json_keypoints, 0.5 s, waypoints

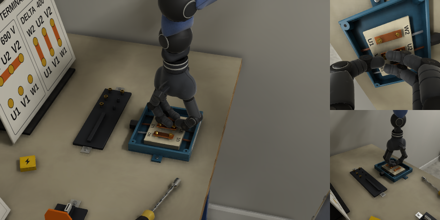R 654 -196 833, 0 -4 -100, 100 7 0, 0, tips 0 -12 159, 15 10 160, -15 8 159. Base. Camera -25 680 1718, 50 -62 -60, -77 -64 2
{"arm": {"points": [654.0, -190.9, 953.0, 643.9, -196.8, 833.2, 663.8, -195.4, 833.1], "thumb": [0.0, -11.9, 158.8], "index": [15.2, 10.2, 160.4], "middle": [-15.2, 8.3, 158.7]}, "base": [0.0, 0.0, 0.000]}

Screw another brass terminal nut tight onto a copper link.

{"arm": {"points": [655.0, -190.7, 956.3, 646.2, -198.7, 836.5, 665.2, -192.5, 836.3], "thumb": [0.0, -13.5, 159.0], "index": [15.2, 11.8, 160.5], "middle": [-15.2, 9.8, 158.7]}, "base": [-0.2, 0.4, 0.000]}
